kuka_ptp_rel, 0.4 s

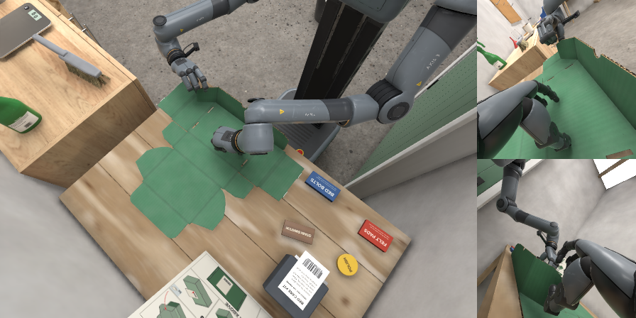R joints -2 18 15 88 109 -87 -89, 467 -206 67, 26 77 -59, 18 56 81, 28, tips 18 16 107, 27 77 109, 6 44 75, -13 40 67. L joints 26 13 -36 87 48 -69 -38, 534 -27 18, 1 0 -100, -21 98 0, 45, tips 16 -5 124, 28 -91 125, 6 -44 68, -13 -41 61. Torso joints 709. Base. Camera 733 213 754, -24 -24 -94, -67 75 -2

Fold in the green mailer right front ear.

R: PTP_REL {A1 2.31, A2 0.97, A3 -7.08, A4 5.57, A5 -6.10, A6 1.58, A7 6.26}
R: GRIP(27.6)
L: PTP_REL {A1 -0.05, A2 0.03, A3 0.01, A4 0.08, A5 0.00, A6 -0.01, A7 0.00}
L: GRIP(44.2)
L: SET_thumb({thumb_x 0.0, thumb_y 1.0, thumb_z -0.2})
L: SET_index({index_x 0.0, index_y -1.0, index_z -0.1})
L: SET_middle({middle_x 0.0, middle_y 0.0, middle_z 1.6})
L: SET_ring({ring_x 0.0, ring_y 0.0, ring_z 1.7})
